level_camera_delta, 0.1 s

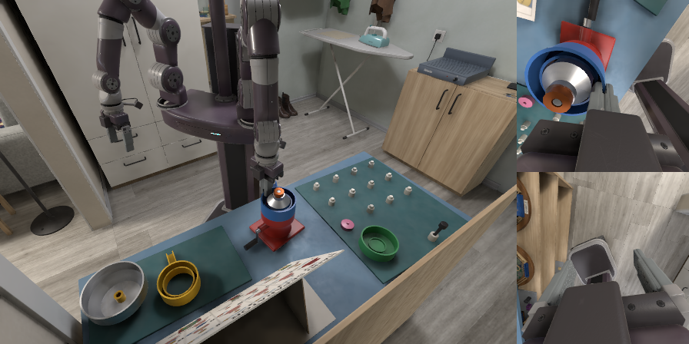R -515 529 807, -9 99 -12, -81 0 58, 94. L 18 588 610, 0 100 -1, -71 0 70, 5. Base. Camera 740, -1 64 77, 100 1 0

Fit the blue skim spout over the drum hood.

R500500500 L500501500500500500496 B500500500
